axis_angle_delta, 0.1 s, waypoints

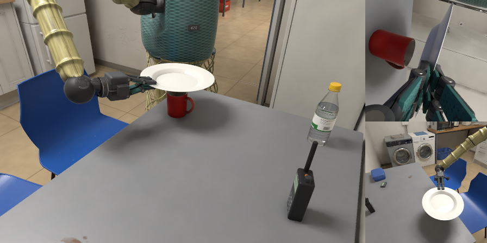R 640 -286 162, -34 93 -16, -5 15 99, 3. Camera 1512 -395 568, -81 22 -54, 25 97 2

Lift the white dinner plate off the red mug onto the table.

position: 0.0 -0.1 0.4; rotation: 0.94 0.34 -0.01 2.0; gripper: 0.0
